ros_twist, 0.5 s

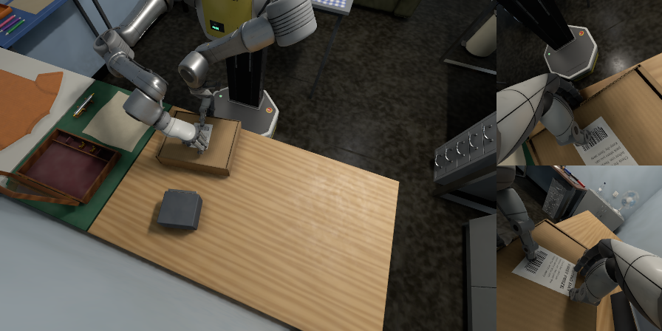R 657 75 83, 0 7 -100, -11 99 7, 36, tips 14 25 134, 25 77 135, 6 77 135, -11 77 131. L 522 56 52, 58 9 -81, 80 12 59, 63, tips 12 -11 133, 25 -90 136, 7 -90 135, -12 -91 131. Base. Camera 996 400 812, -40 -13 -90, -34 94 1

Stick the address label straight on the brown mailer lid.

right_twist: {linear: {x: 0.000, y: 0.000, z: 0.000}, angular: {x: 0.00, y: 0.00, z: 0.00}}
right_gripper: {position: 0.037}
right_thumb: {thumb_x: 0.000, thumb_y: 0.000, thumb_z: 0.000}
right_index: {index_x: 0.000, index_y: 0.000, index_z: 0.000}
right_middle: {middle_x: 0.000, middle_y: 0.000, middle_z: 0.000}
right_ring: {ring_x: 0.000, ring_y: 0.000, ring_z: 0.000}
left_twist: {linear: {x: 0.000, y: 0.005, z: -0.001}, angular: {x: 0.00, y: 0.00, z: 0.00}}
left_gripper: {position: 0.063}
left_thumb: {thumb_x: 0.000, thumb_y: 0.000, thumb_z: 0.002}
left_index: {index_x: 0.000, index_y: 0.000, index_z: 0.000}
left_middle: {middle_x: 0.000, middle_y: 0.000, middle_z: 0.000}
left_ring: {ring_x: 0.000, ring_y: 0.000, ring_z: 0.000}
cmd_vel: {linear: {x: 0.000, y: 0.000}, angular: {z: 0.000}}
